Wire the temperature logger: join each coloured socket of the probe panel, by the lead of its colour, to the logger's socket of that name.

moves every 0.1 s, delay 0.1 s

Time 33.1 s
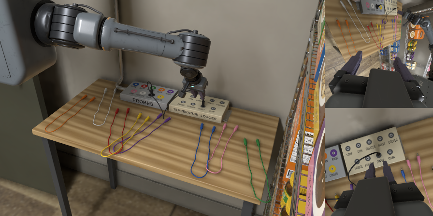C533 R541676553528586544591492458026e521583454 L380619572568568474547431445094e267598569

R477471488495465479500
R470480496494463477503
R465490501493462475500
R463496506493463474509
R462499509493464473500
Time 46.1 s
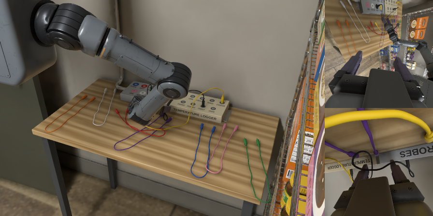C533 R501700561548550572417500555064e509616468 L380619572568568474547431445094e267598569

R500516501500505500460
R500515500
R501512499
R500507500
R499503501500499500497
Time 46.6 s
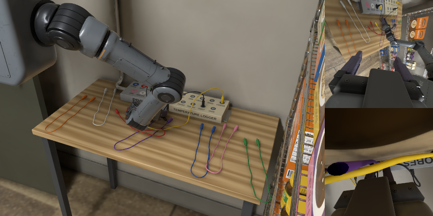C533 R501707561551550570419500559024e505621471 L380619572568568474547431445094e267598569

R500501500
R500501500500500500490
R500501500500500500490
R500501500499500500490
R500501500499500501493
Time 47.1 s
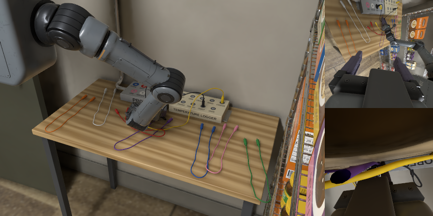C533 R501707561551550570419500558014e505621471 L380619572568568474547431445094e267598569

R500501500500500501493
R500501500500500500493
R500501500500500500494
R500501500500500500494
R500501500500500500494
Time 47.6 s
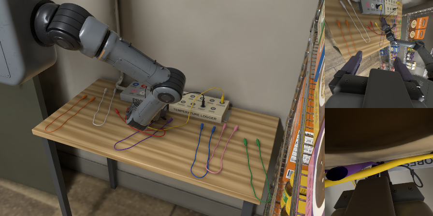C533 R501707561551550570419500559012e505620471 L380619572568568474547431445094e267598569

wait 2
R499491501501501503500
R499480501503504508500
R500472501508509516500e514481488
R500468501511514524500
R499464502513518531500
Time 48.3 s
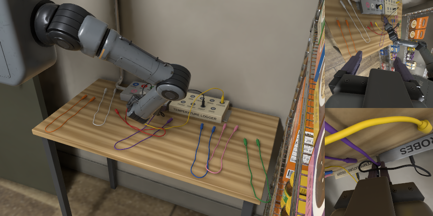C533 R501696562547554569430475567012e511613465 L380619572568568474547431445094e267598569

R499462503514521534500
R500462503513521533500
R500462503512521532500
R501463507510523532500e506483485
R502465511509524531500e500497490
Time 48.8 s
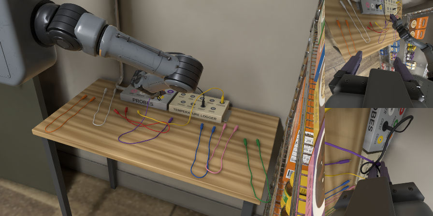C533 R501675564538565566491432573012e516601454 L380619572568568474547431445094e267598569

R503468518509525530500e496510500
R505473525508526531500e495517516
R509480532508528531500
R511487536507530531500
R509496538506530531500
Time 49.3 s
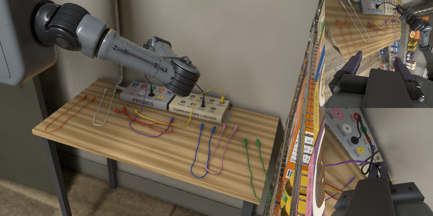C533 R504662579529575560562438547012e512610464 L380619572568568474547431445094e267598569

R509503538505531530500
R509512534504533529500
R509521529504534528500
R507529522503534527500
R506534514502534525500
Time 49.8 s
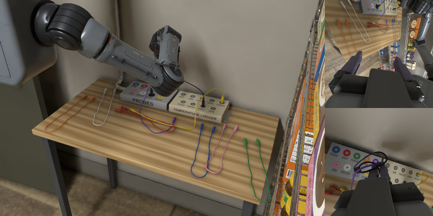C533 R509670596519584551598483491012e501622485 L380619572568568474548431445094e267598569

R505538507501526518500
R502541503501513508500
R501537500
R500529499500500500500
R501518500
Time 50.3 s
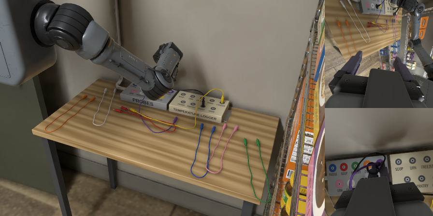C533 R510690598516587547594500466012e495628488 L380619572568568474548431445094e267598569

hold
R500501499
hold
hold
hold
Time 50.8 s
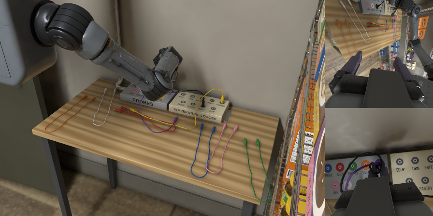C533 R510691598516587547594500467012e494628488 L380619572568568474547431445094e267598569

R500502500
R500503501
R499504500
R500505500
R500506499
